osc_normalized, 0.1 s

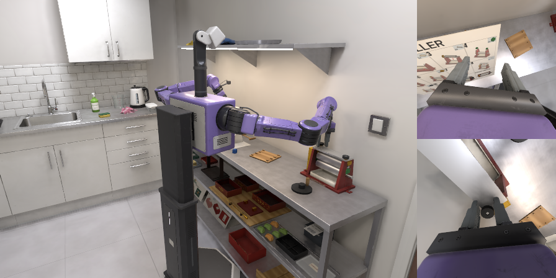R 574 -360 184, 1 0 -100, -77 64 -1, 33. L 498 294 294, 48 -32 -82, -56 -83 0, 72. Base. Camera -701 -1054 691, 57 75 -33, 80 -61 -2

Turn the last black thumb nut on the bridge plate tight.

[0.044, 0.057, 0.001, 0.000, 0.000, 0.000, 0.30, 0.000, 0.000, 0.000, 0.000, 0.000, 0.000, -0.54, -0.002, 0.000, -0.001]
